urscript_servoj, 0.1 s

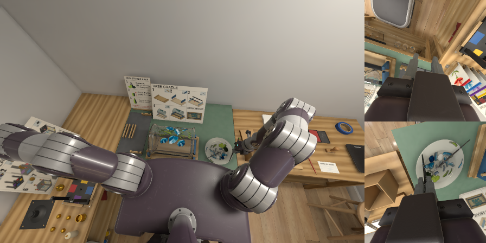R joints 34 57 37 90 -97 -10 -116, 322 -315 120, 3 19 -98, 2 98 19, 9. L joints 83 54 27 119 -3 -20 110, 93 418 163, 1 -1 -100, -17 98 -1, 36. Torso joints 947. Base. Head 6 60. Camera 7 8 1006, 49 5 -87, 10 -100 0
servoj([0.5886, 0.9881, 0.6543, 1.5627, -1.6873, -0.1796, -2.0224]) # right
rq_move(232) # right
servoj([1.4441, 0.9454, 0.4733, 2.0704, -0.0467, -0.3452, 1.9172]) # left
rq_move(158) # left
set_torso([0.947])
set_base([0.000, 0.000, 0.0000])
set_head([0.0992, 1.0500])

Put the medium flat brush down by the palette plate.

servoj([0.5298, 1.0016, 0.7681, 1.4229, -1.6129, -0.0891, -2.0681]) # right
rq_move(254) # right
servoj([1.4452, 0.9456, 0.4725, 2.0696, -0.0469, -0.3443, 1.9164]) # left
set_head([0.0987, 1.0483])
